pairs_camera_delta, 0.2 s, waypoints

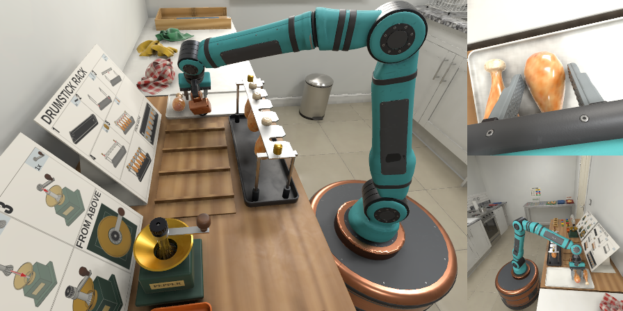R -147 -236 1041, -8 32 94, 99 -8 11, 60. Camera 1394, 1 -76 -65

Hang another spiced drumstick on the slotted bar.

position x=+0 y=+1 z=+3 rotation rx=+0.0 ry=+0.0 rz=+0.1
